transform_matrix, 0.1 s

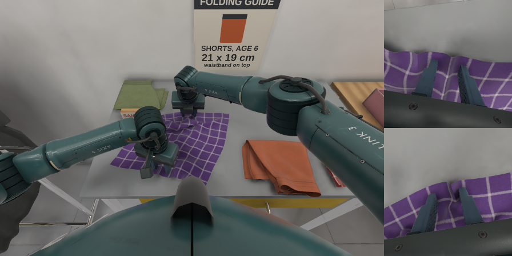R 617 12 795, 29 -1 -96, -2 -100 0, 34. L 384 95 793, 1 0 -100, 32 95 0, 33. Base. Head 0 50. Camera 105 0 1313, 64 0 -76, 0 -100 0
right matrix: 0.958 -0.016 0.288 0.617 -0.014 -1.000 -0.009 0.012 0.288 0.005 -0.958 0.795; gripper: 0.034
left matrix: -0.947 0.322 0.008 0.384 0.322 0.947 -0.004 0.095 -0.008 -0.001 -1.000 0.793; gripper: 0.033
base: 0.000 0.000 0.000
head: 0.000 0.871

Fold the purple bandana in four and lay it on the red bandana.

right matrix: 0.957 -0.015 0.290 0.617 -0.013 -1.000 -0.008 0.011 0.290 0.004 -0.957 0.791; gripper: 0.031
left matrix: -0.947 0.322 0.002 0.384 0.322 0.947 -0.003 0.095 -0.003 -0.002 -1.000 0.790; gripper: 0.031
